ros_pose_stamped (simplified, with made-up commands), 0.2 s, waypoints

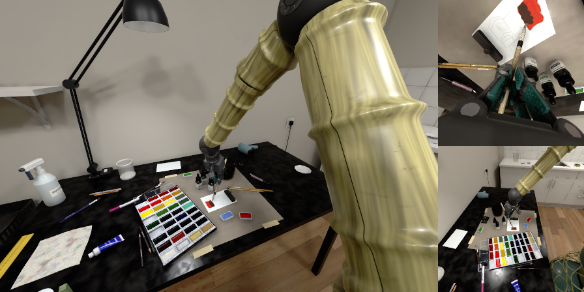R 751 -233 89, 25 -24 -94, 69 73 0, 10. Base. Camera 138 -30 561, 86 -29 -42, -32 -95 0
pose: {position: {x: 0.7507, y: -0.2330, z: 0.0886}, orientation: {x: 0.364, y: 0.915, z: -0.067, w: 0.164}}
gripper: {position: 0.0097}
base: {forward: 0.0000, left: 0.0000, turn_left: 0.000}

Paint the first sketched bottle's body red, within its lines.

pose: {position: {x: 0.7547, y: -0.2313, z: 0.0883}, orientation: {x: 0.364, y: 0.914, z: -0.067, w: 0.165}}
gripper: {position: 0.0001}
base: {forward: 0.0001, left: 0.0000, turn_left: 0.000}
